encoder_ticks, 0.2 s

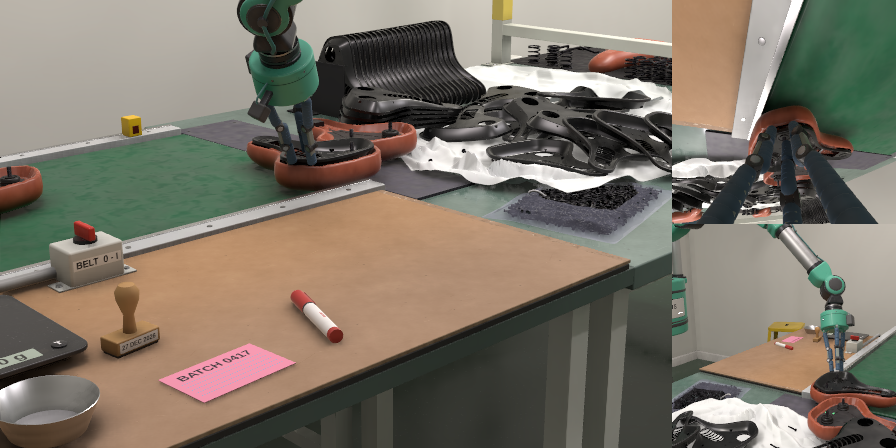R joints -6 66 7 64 136 -38 -114, 1014 -32 70, 26 -40 -88, 48 84 -25, 23. Torso joints 243. Camera -332 1080 503, 72 -63 -30, -66 -75 -2
1985,2800,2124,2773,3598,1613,751,23,243

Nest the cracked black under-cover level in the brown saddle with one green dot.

1981,2784,2126,2786,3599,1610,754,23,244
